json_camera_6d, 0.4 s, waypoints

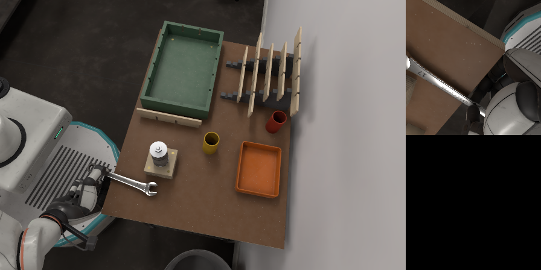R -277 97 772, 29 -81 51, -11 50 86, 0, tips 24 55 154, 27 74 157, 9 63 89, -15 60 80, -31 59 72. Camera 772, 7 -39 -92
{"arm": {"position": [-0.277, 0.097, 0.772], "rotation": [0.952, 0.301, -0.055, -0.110, 0.504, 0.856], "gripper": 0.000, "thumb": [0.024, 0.055, 0.154], "index": [0.027, 0.074, 0.157], "middle": [0.009, 0.063, 0.089], "ring": [-0.015, 0.060, 0.080], "little": [-0.031, 0.059, 0.072]}}

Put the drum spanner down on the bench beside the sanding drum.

{"arm": {"position": [-0.277, 0.099, 0.777], "rotation": [0.951, 0.303, -0.058, -0.113, 0.517, 0.849], "gripper": 0.000, "thumb": [0.028, 0.077, 0.141], "index": [0.032, 0.052, 0.141], "middle": [0.009, 0.062, 0.090], "ring": [-0.015, 0.061, 0.080], "little": [-0.030, 0.059, 0.073]}}
